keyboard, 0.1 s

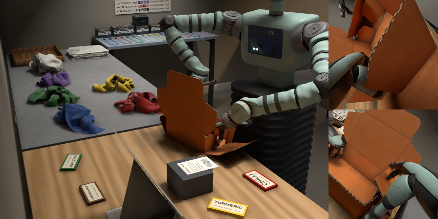R 106 595 1531, -4 88 -48, -62 -40 -68, 81, tips 9 -10 103, 21 112 91, 3 85 105. L 176 670 1304, -27 94 -23, 75 5 -66, 0, tips 12 -22 104, 17 -32 101, 4 -33 102. Base. Camera 686, -1 37 93, 100 2 0

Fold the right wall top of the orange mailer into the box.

R> a2 f3 w5 e4 j1
